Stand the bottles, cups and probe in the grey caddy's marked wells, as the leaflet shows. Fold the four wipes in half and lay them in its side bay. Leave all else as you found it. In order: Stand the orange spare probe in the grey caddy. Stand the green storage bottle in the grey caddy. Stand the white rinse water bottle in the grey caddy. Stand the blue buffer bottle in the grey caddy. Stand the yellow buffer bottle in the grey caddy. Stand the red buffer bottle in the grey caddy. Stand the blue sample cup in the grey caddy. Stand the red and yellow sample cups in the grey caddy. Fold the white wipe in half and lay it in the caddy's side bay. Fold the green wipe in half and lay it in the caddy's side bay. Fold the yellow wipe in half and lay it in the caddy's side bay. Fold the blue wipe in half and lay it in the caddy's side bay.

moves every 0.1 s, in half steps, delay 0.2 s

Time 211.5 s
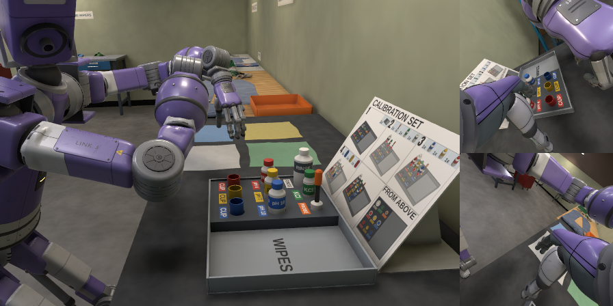C521 R461576484500600500462500592092t515493624i522601625m505600626r488564617e465565401 L496575499500600500461500592096t515512623i521395625m504394625r487393622e431543563

Rr500511498
hold
hold
hold
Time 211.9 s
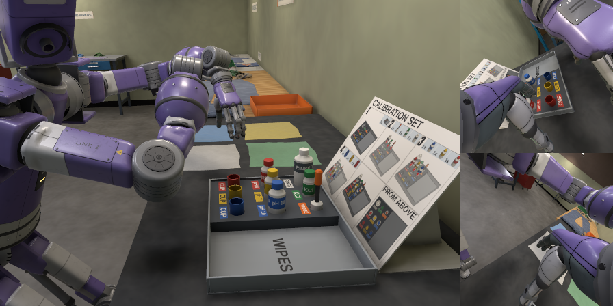C521 R461576484500600500462500592096t515488623i521606624m504607625r488604622e465565401 L496575499500600500461500592096t515512623i521395625m504394625r487393622e431543563

B500502499
B499504498
B498508496
B497511495
B496515493
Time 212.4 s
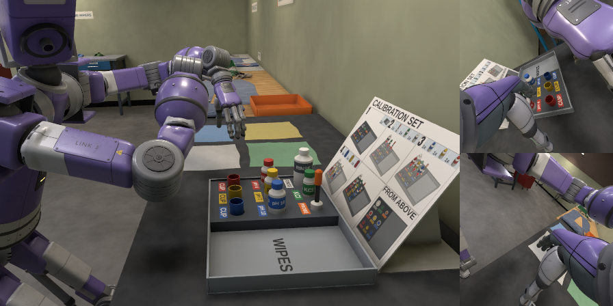C521 R461576484500600500462500592096t515488623i521606624m504607625r488607622e465565401 L496575499500600500462500592096t515512623i521395625m504394625r487393622e431543564

B495518491
B494522489
B494525488
B493527487
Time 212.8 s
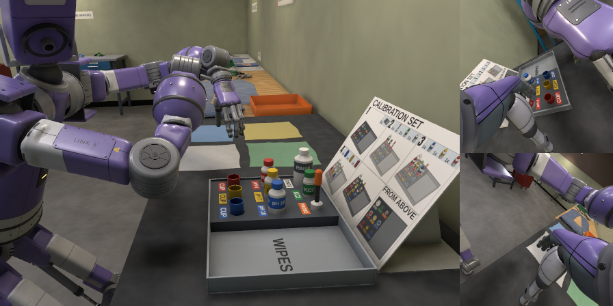C521 R460576488500600500464500593096t515488623i521606624m504607625r488607622e462565405 L495575502500600500463500593096t515512623i521395625m504394625r487393622e432543568

B493530486
B492532484
B492534483
B491536482
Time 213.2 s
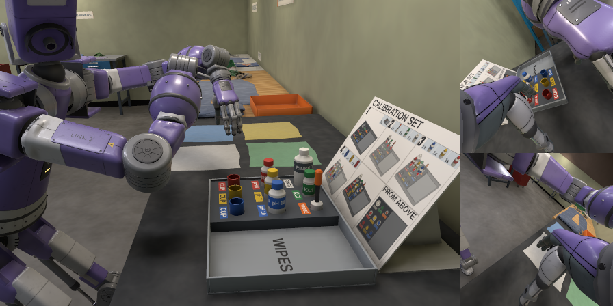C521 R458576496500600500467500594096t515488623i521606624m504607625r488607622e457565412 L494575508500600500467500594096t515512623i521395625m504394625r487393622e433543577

B491538482
B490540481
B490540481
B490541480
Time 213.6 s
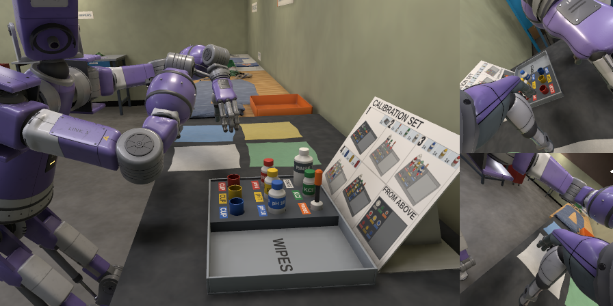C521 R456576506500600500472500596096t515488623i521606624m504607625r488607622e451565423 L493575516500600500472500596096t515512623i521395625m504394625r487393622e435543588

B490542479
B490542479
B490542480
B490541480
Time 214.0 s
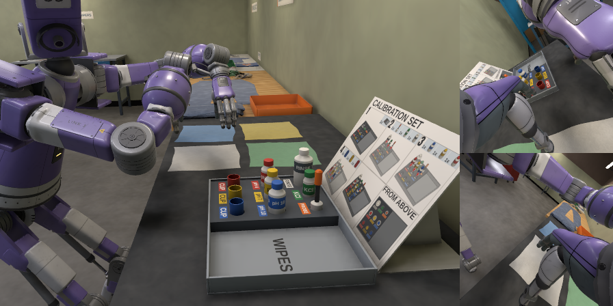C521 R455576517500600500477500597096t515488623i521606624m504607625r488607622e445565435 L492575526500600500477500597096t515512623i521395625m504394625r487393622e438543601

B490540480
B490540480
B491539481
B491538482
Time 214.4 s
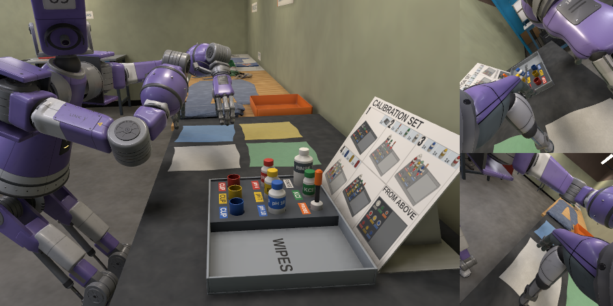C521 R454576528500600500482500598096t515488623i521606624m504607625r488607622e439565447 L491575535500600500482500598096t515512623i521395625m504394625r487393622e442543613

B491536483
B492532484
B492531485
B493528486
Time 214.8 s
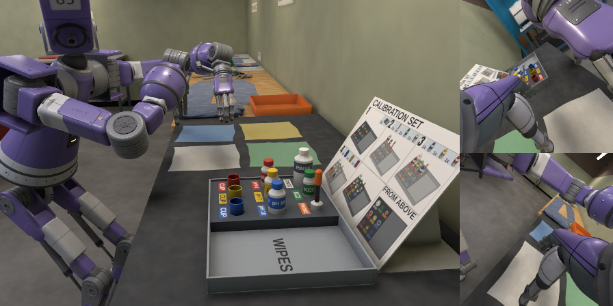C521 R454576541500600500488500599096t515488623i521606624m504607625r488607622e435565459 L491575545500600500488500599096t515512623i521395625m504394625r487393622e447543625

B493526487
B494522489
B495520491
B496516492
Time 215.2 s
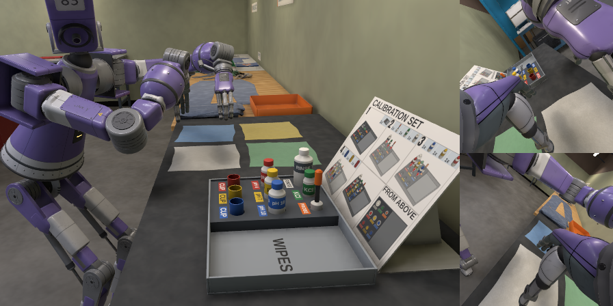C521 R454576549500600500492500600096t515488623i521606624m504607625r488607622e432565468 L492575552500600500492500600096t515512623i521395625m504394625r487393622e450543633

B497513493
B498509495
B499506497
hold
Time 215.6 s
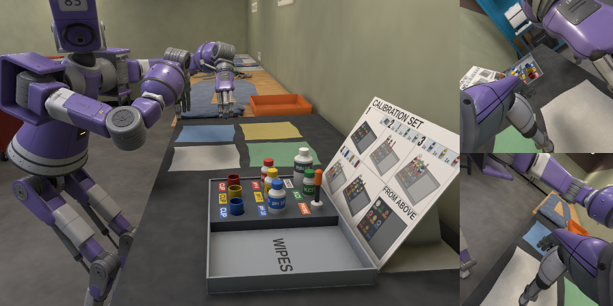C521 R454576554500600500495500600096t515488623i521606624m504607625r488607622e430565473 L492575556500600500495500600096t515512623i521395625m504394625r487393622e453543638

hold
hold
hold
hold
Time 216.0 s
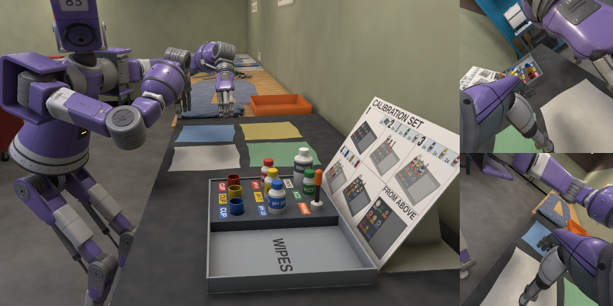C521 R455576554500600500495500600096t515488623i521606624m504607625r488607622e430565475 L492575556500600500495500600096t515512623i521395625m504394625r487393622e453543639

hold
hold
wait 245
R500508500t500506502i500495502m500498500r500498500 L500508500t500494502i500502501m500502500r500501500
R500516500t500512502i500488502m500493500r500493500 L500518500t500487502i500508501m500507500r500507500
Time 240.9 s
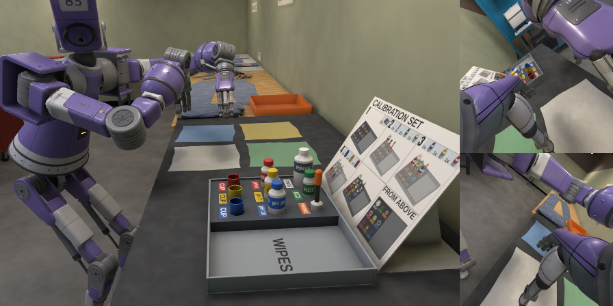C521 R455576554500600500495500600096t515488623i521606624m504607625r488607622e430565475 L492575556500600500495500600096t515512623i521395625m504394625r487393622e453543639

R500532503t500515501i500484501m500488500r500488500 L500532503t500484501i500512501m500512500r500512500
R500544503t500511500m500488500r500488500 L501544504i500511500m500512500r500511500
R501554504t500508499i500492499m500488500r500488500 L501554504t499491499i500510499m500512500r500511500
R500556503t500510500i500490500m500488500r500488500 L500558503i500510500m500512500r500511500
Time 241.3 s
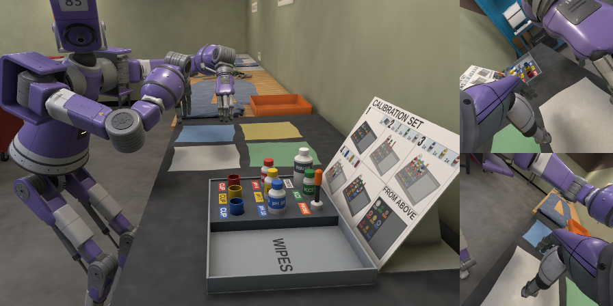C521 R454580554500600500495500600078t515501625i521591626m504597625r488597622e429567474 L492580556500600500495500600078t516498625i521406626m504403625r487403622e453545639

R500558503t500505500i500495500m500488500r500489500 L500558503t500493500i500509500m500511500r500511500
R500560503t500505500i500495500m500495500r500495500 L498560504t500494500i500505500m500505500r500505500
R500558503t500499500i500499500m500499500r500497500 L500556503t500498500i500500499m499500500r500504500
R500558503t500504500i500497500m500500499 L501558504t500494500i500502500m500501500e495514504
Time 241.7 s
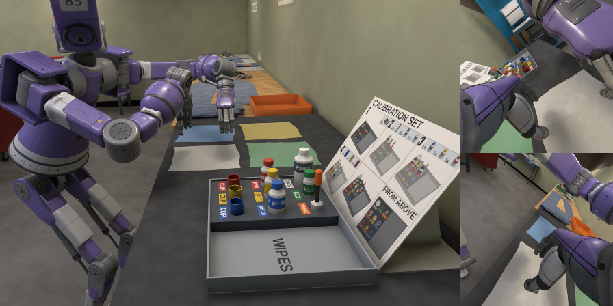C521 R454592555500600500495500600057t515510625i521582625m504583625r488583622e426574474 L492592557500600500495500600057t515490624i521418626m504417625r487416622e452549641

R500558503t500501500i500499500m500498500 L501560504t500499500i500501500m500502500
R501558504t500502500i500498500m500499500 L501558504t500497500i500503500r500501500
R501554504t500507500i500496500m500497500 L500556503t500502500i500501500
R500548503t500502500i500499500m500499500 L500550503m500501500
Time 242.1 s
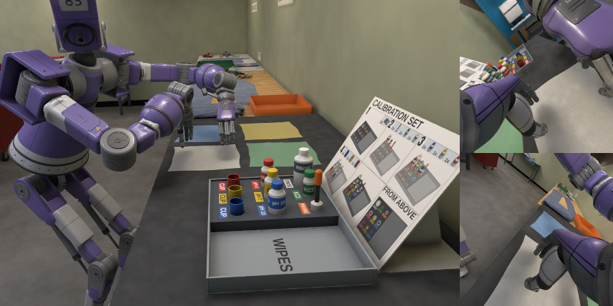C521 R454604556500600500495500600054t515512625i521580625m504581625r488581622e423580474 L492604558499600500495500600051t515485624i521419625m504418625r487418622e451553641

R498538501t500499500i500501500 L500540503i500499500
R500524500t500497500 L501524502
R500516500 L500516500
R501510502i500501500 L500510500
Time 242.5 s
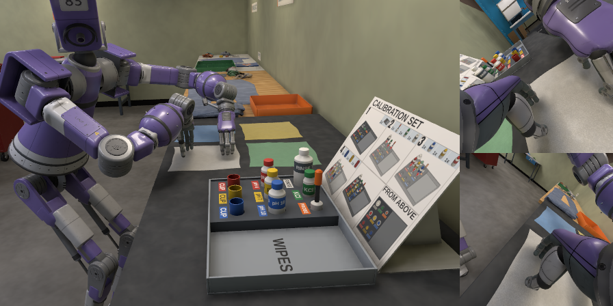C521 R454613556500600500495500600050t515514625i521579625m504580625r488581622e420585474 L492613559500600500495500600052t515487624i521420625m504420625r487419622e450557641

R501508502 L500508500
R500508500 L500508500
R500508500 L500508500
R500506500 L500506500
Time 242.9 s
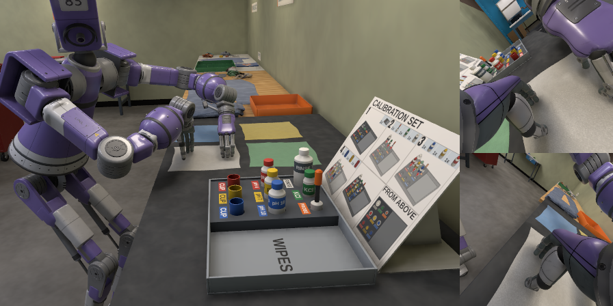C521 R455615556500600500495500600052t515513625i521580625m504580625r488581622e419586474 L492615559500600500495500600052t515487624i521419625m504420625r487419622e450558641

R500504500 L500504500
hold
L501504502
R500504500
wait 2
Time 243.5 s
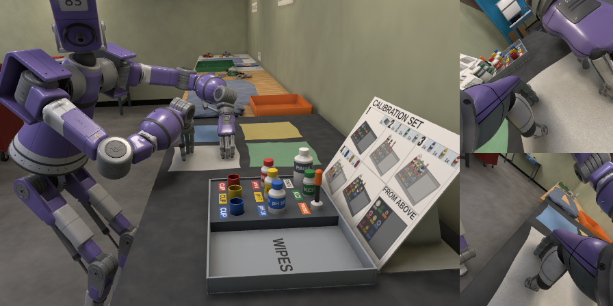C521 R455616556500600500495500600052t515513625i521580625m504580625r488581622e419586474 L492616558500600500495500600052t515487624i521419625m504420625r487419622e450558641

Rt500505500i500495500m500495500r500495500 Lt500495500i500505500m500505500r500505500
L498506501
R500506500i500495500r500495500 Lt500495500i500505500r500505500
Rt500505500i500495500m500495500r500495500 L500506503t500496500i500505500m500505500r500505500
Ri500495500m500495500r500495500 Li500505500m500505500r500505500
Ri500495500m500495500r500495500 Lt500496500i500505500m500501500r500506500
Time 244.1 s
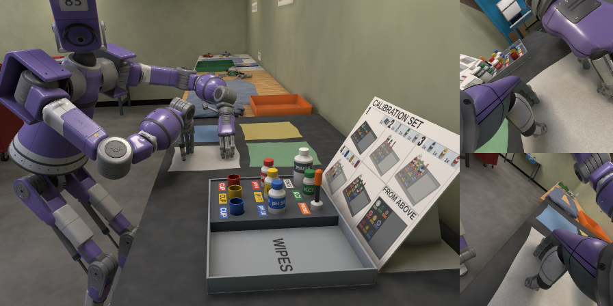C521 R455616556500600500495500600048t515514625i521577625m504576625r488577622e419586474 L492616558500600499495501600046t515484624i521424625m504421625r487423622e450558641

Rt500506500i500494500m500495500r500495500 Lt500496500i500504500r500506500
Rm500495500r500495500 Lt500495500i500504500r500506500
Rt500506499i500493499m500495500r500495500 Li500505500m500501500r500506500
Rt500507499i500492499m500495500r500495500 Lt500495500i500505500m500501500r500506500
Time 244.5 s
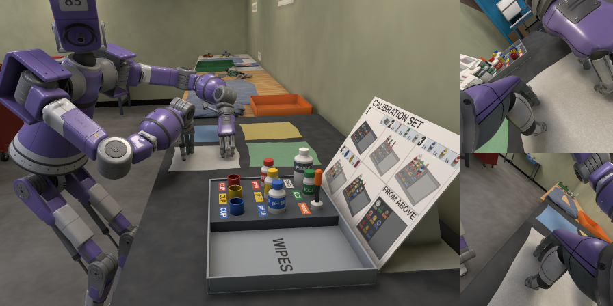C521 R455616557500600500495500600044t515515625i521576626m504571625r488571622e419586474 L492616558500600499495501600042t515482624i521429625m504421625r487429622e450558641

Rt500507499m500495500r500495500 Lt500494500i500505500r500506500
Rm500495500r500495500 Lt500494500i500506500r500506500
Rt500505500i500494500m500495500r500495500 Lt500494500i500506500r500506500
Rt500505500m500495500r500495500 Lt500494500i500501500m500499500r500506500
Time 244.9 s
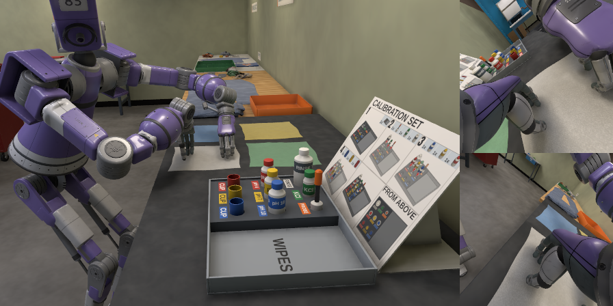C521 R455616557500600500495500600035t515519624i521573626m504565625r488565622e419586474 L492616558500600500495500600037t515479625i521433626m504421625r487437622e450558641

Rt500505500i500499499m500495500r500495500 Lt500494500i500501499r500506500
Rt500505500i500499499m500495500r500495500 Lt500494500r500506500
Rt500505500m500495500r500495500 Lt500494499r500506499
Rt500505500m500495500r500495500 Lt500494500r500506499
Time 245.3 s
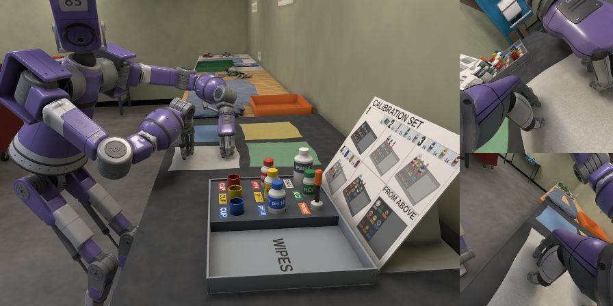C521 R455616557500600501495499600024t515525624i521572626m504558625r488558622e418586474 L492616558500600499495501600029t515471625i521434626m504421625r487445622e450558641

Rt500506500m500494500r500495500 Lt500494500
Rt500507499i500501500m500494499r500494500 Lt500494500r500502500
Rt500507499m500499499 Lt500492499
Rt500505500 Lt500491499
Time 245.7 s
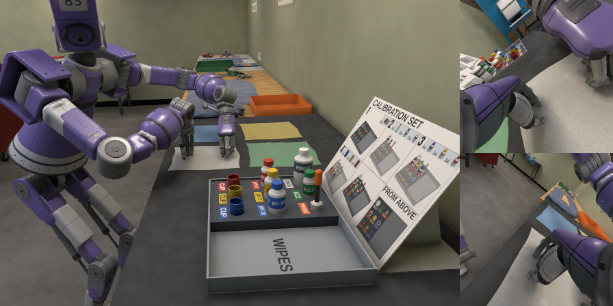C521 R454616557501600500495500600019t515529625i521571625m504554626r488552622e419586474 L492616559500600500495500600026t515468625i521435625m504420625r487452621e450558641

R501506494 Lt500490499
Rt500504500 Lt500489499
Rt500505500 Lt500487498
Rt500505500 Lt500487498
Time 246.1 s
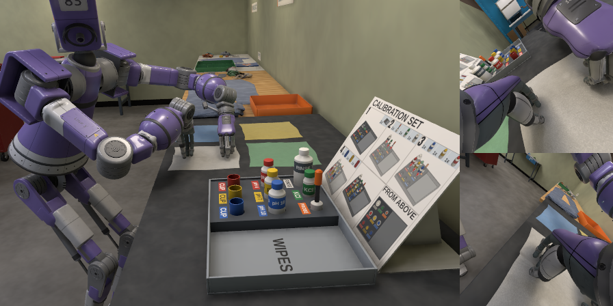C521 R454616557501600500495500600013t515535624i521573625m504553625r488547622e419586474 L492616559500600501495499600024t515467626i521435625m504420625r487453621e450558641

Rt500506500 Lt500488496i500503499m500502499r500481500
Rt501505499i500498500m500498500r500510500 Lt501483495i500507499m500505500r500482500
Rt501510497i500495500m500496499r500509500 Lt501480494i500508499m500505500r500486500
Rt501512495i500493499m500495498r500507500 Lm500504500
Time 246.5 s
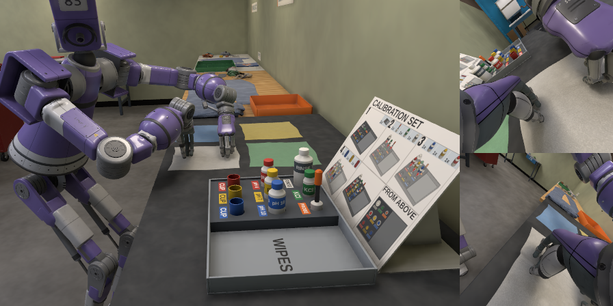C521 R454616556500600499495501600010t515537625i521573625m504553625r488547622e419586474 L492616559500600501495499600021t515464627i521436625m504421625r487449622e450558641

Rt501512496i500494499r500501500 L500506500500500500500
Rm501497499
R500506497500500500500
hold
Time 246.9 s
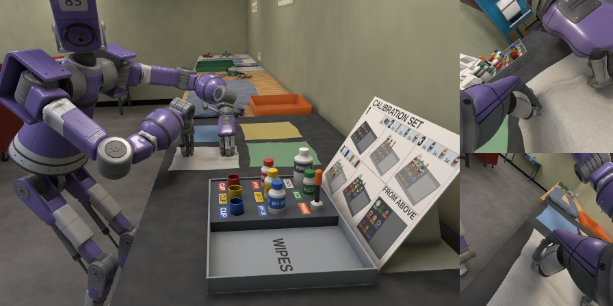C521 R455616557500600500495500600000t516547622i521568625m504550624r488556622e418586474 L492616558500600500495500600002t515450623i521441625m504425625r487436622e450558641

hold
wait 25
Rt500500499i500498500m500501500r500502500 Lt501498499i500500499r500499500
Rt499486502i500504500m499513502r499511501 Lt501513502i500492500m500498500r500493500
Rt499472503i500510501m499526502r500519500 Lt501528502i500482501m500495500r500488500
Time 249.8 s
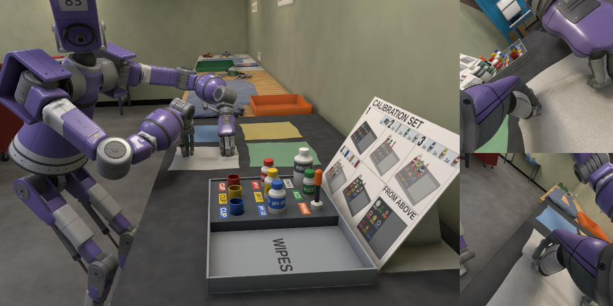C521 R455616557501600501495499600000t516547622i521568625m504549624r488555622e418586474 L492616558500600500495500600002t515450623i521441625m504425625r487436622e450558641

Rt499468502i500512500m500528500r500522500 Lt501531501i500481501m500494501r500485500
Rt499473501i500511501m500525500 Lt500533500i500482501
R500506500t499477500i500509500m501518499 Lt499529498i500486500
Rt500481499i500503500m500511499 Lt499522498i500489500
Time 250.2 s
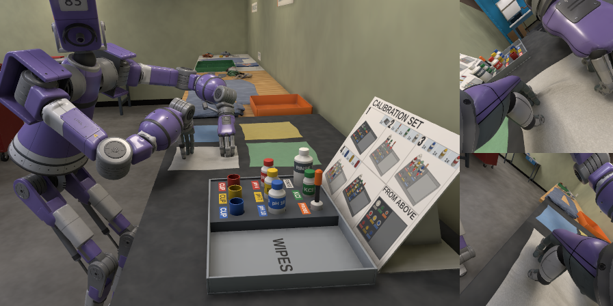C521 R454616556501600500495500600035t515526624i521577625m504574625r487576622e418586474 L492616558500600500495500600033t516472624i521426625m504421625r487422622e450558641

Rt500486499m500505499 Lt499505500i500491500
Rt500488499m500496500 Lt500494501i500495500
Rt500510500i500496500m500498501r500498500 Li500497500m500498501
Rt502530498i499487499m500494501 Lt500494501i500498500
